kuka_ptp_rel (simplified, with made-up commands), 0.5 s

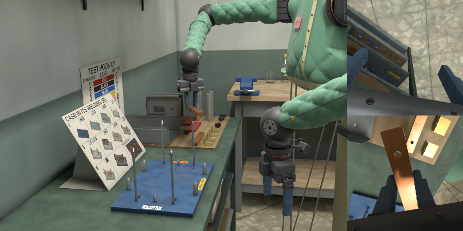R joints 88 68 -116 134 70 -71 -30, 511 -308 191, 0 0 -100, -99 -15 0, 26. L joints 85 83 -124 129 62 -61 53, 454 456 101, 0 0 -100, 0 100 0, 110. Torso joints 911. Base. Camera 871 1358 583, -16 -96 -24, -98 18 -4

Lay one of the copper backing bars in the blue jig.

R: PTP_REL {A1 2.44, A2 -15.95, A3 4.03, A4 -5.03, A5 6.91, A6 -2.24, A7 -4.31}
R: GRIP(0.0)
L: PTP_REL {A1 0.22, A2 0.06, A3 -0.31, A4 0.09, A5 -0.15, A6 0.08, A7 0.09}
